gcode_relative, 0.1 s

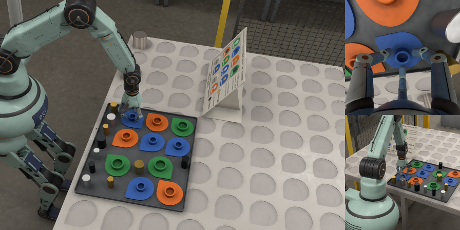R 449 99 35, 0 0 -100, -75 66 0, 48, tips 0 -32 147, 27 16 147, -27 16 147. Base. Camera 718 -1003 1292, -5 67 -74, 99 15 7

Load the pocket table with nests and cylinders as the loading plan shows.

G91 G1 X-0.2 Y0.1 Z-2.3 A0.0 B0.0 C0.0 S37.6
M100 (thumb) 0.0 0.6 1.0
M100 (index) 1.7 0.8 2.0
M100 (middle) -1.7 0.8 2.0
